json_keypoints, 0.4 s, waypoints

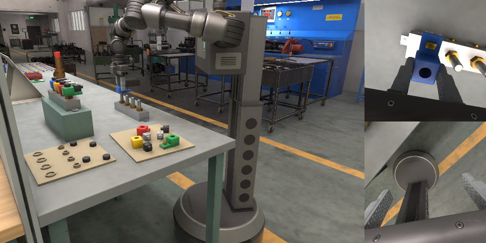R 335 -194 1163, 0 0 -100, 0 -100 0, 110. L 543 -47 971, 0 0 -100, -53 85 0, 35. Base. Camera 394 1306 1253, -12 -94 -33, -99 13 0
{"right": {"points": [334.4, -194.3, 1282.8, 334.5, -129.0, 1162.9, 334.6, -259.0, 1162.6]}, "left": {"points": [542.7, -46.7, 1091.3, 528.3, -23.2, 971.3, 557.7, -69.9, 971.3]}, "base": [0.0, 0.0, 0.000]}

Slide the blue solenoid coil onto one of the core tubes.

{"right": {"points": [334.2, -194.1, 1282.8, 334.4, -128.8, 1163.0, 334.4, -258.8, 1162.6]}, "left": {"points": [542.8, -46.7, 1063.0, 537.8, -38.0, 943.0, 548.6, -55.1, 943.0]}, "base": [-0.2, 0.0, 0.000]}
